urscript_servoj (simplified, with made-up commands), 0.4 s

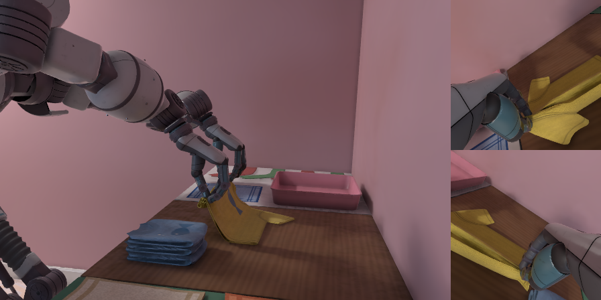R joints -44 145 66 116 54 -65 90, 724 -22 117, 0 1 -100, 100 6 0, 0, tips 22 54 151, 30 66 153, 6 68 153. L joints 89 59 -58 122 45 -82 60, 704 249 116, 0 0 -100, -100 -7 0, 0, tips 23 -51 151, 30 -71 154, 6 -70 153. Torso joints 359. Base. Camera 1053 -1128 401, -25 96 -14, 97 26 3
right: servoj([-0.7744, 2.5391, 1.1552, 2.0185, 0.9351, -1.1341, 1.5762])
right: rq_move(255)
right: set_thumb([0.022, 0.054, 0.151])
right: set_index([0.030, 0.066, 0.153])
right: set_middle([0.006, 0.068, 0.153])
left: servoj([1.5486, 1.0363, -1.0152, 2.1332, 0.7856, -1.4297, 1.0520])
left: rq_move(255)
left: set_thumb([0.023, -0.051, 0.151])
left: set_index([0.030, -0.071, 0.154])
left: set_middle([0.006, -0.070, 0.153])
set_torso([0.359])
set_base([0.000, 0.000, 0.0000])

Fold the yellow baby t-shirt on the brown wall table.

right: servoj([-0.7556, 2.5398, 1.1609, 2.0116, 0.9624, -1.1343, 1.5583])
right: set_thumb([0.024, 0.070, 0.144])
right: set_index([0.030, 0.055, 0.148])
right: set_middle([0.006, 0.063, 0.151])
left: servoj([1.5653, 1.0290, -1.0038, 2.1238, 0.8045, -1.4460, 1.0384])
left: rq_move(254)
left: set_thumb([0.024, -0.067, 0.145])
left: set_index([0.029, -0.058, 0.149])
left: set_middle([0.006, -0.065, 0.151])
